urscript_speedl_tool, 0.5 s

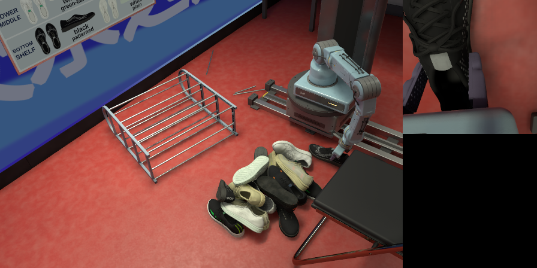R 595 1534 1451, -24 93 27, 66 -5 75, 52. Base. Camera 1593, -7 67 74, 99 10 0

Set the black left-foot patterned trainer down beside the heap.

speedl(in_tool([-0.006, -0.001, 0.017, 0.01, 0.00, 0.00]), a=5)
rq_move(0)
set_base([0.000, 0.000, 0.000])
